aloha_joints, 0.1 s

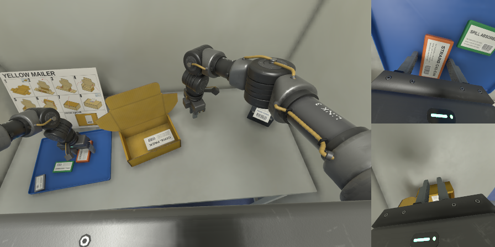R joints 71 -3 -93 43 -75 -12 23, 584 -54 155, 0 0 -100, -93 -37 0, 20. L joints 50 45 -87 58 -53 -10 103, 477 467 19, 0 0 -100, -6 100 0, 73. Torso joints 946. Base. Camera 118 -2 827, 52 -2 -85, -3 -100 0
[0.874, 0.780, -1.519, 1.017, -0.929, -0.174, 1.793, 0.67, 1.234, -0.051, -1.615, 0.754, -1.307, -0.213, 0.403, 0.18, 0.946, 0.000, 0.000, 0.000]

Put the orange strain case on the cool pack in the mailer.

[0.874, 0.779, -1.519, 1.016, -0.929, -0.174, 1.793, 0.64, 1.234, -0.051, -1.615, 0.754, -1.307, -0.213, 0.403, 0.18, 0.946, 0.000, 0.000, 0.000]
